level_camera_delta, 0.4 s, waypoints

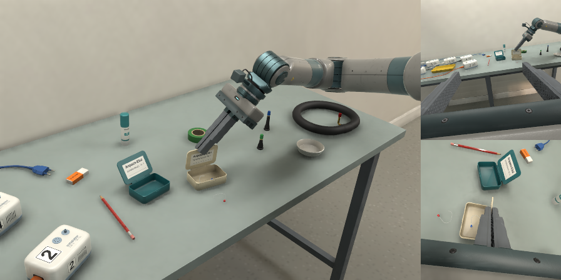R 18 595 997, -60 76 -25, -50 -12 86, 2. L 321 450 289, -64 7 77, 77 -2 64, 128. Camera 682, 3 50 87, 100 -6 0

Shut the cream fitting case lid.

R510505482534500519499 L500500500500500500500
